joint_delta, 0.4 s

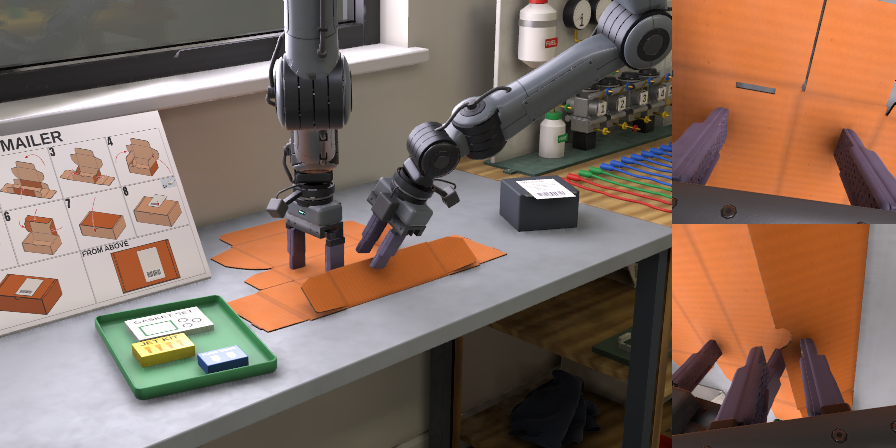R joints 13 23 -82 86 2 -43 -21, 286 27 56, 33 34 -88, -90 -18 -41, 30. L joints -1 0 -25 68 2 -68 -56, 360 97 15, 0 0 -100, 98 20 0, 93. Torso joints 763. Base. Camera -1128 786 659, 85 -42 -32, -44 -90 -1

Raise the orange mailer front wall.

R502487483459540529483500 L499500493478501523500501 T498 B500500500
